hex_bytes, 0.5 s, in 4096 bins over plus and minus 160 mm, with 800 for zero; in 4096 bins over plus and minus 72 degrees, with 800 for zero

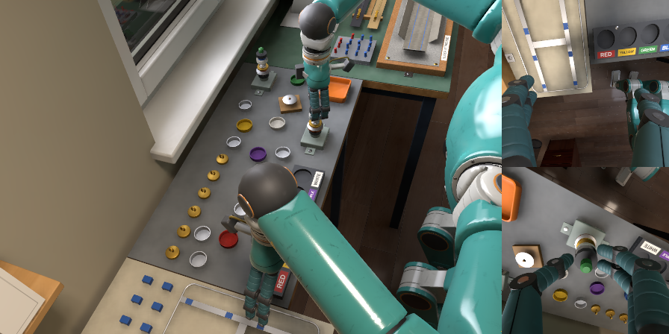R 81 725 773, 0 100 0, 13 0 -99, 30, tips 0 -24 145, 12 23 146, -12 23 147. L -24 659 311, 0 100 0, 50 0 86, 126, tips 0 75 145, 12 -74 147, -12 -74 147. Base. Camera 834, -8 77 64, 99 11 0

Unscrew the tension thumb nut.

80E807800800800EA0C2A800800800800800800800800800800800800800800800000800800800800800800800800800800800800
